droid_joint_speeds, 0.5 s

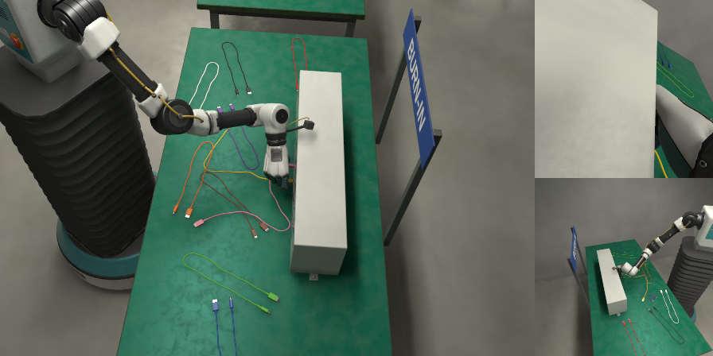R joints 4 41 59 6 -90 137, 235 -678 38, 6 -20 -98, -84 -53 5, 0, tips 17 35 106, 19 55 108, 6 46 63, -10 44 56, -22 42 50. Torso joints 439. Base. Camera -530 -1156 1344, 47 34 -82, 62 -79 3

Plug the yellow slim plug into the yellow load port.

[-0.03, 0.04, 0.03, 0.09, 0.01, -0.04, 1.00, 0.002, 0.000, -0.002, 0.000, 0.000, 0.000, 0.000, 0.000, 0.000, 0.000, 0.000, 0.000, 0.000, 0.000, 0.000, 0.000, 0.000, 0.000, 0.000]
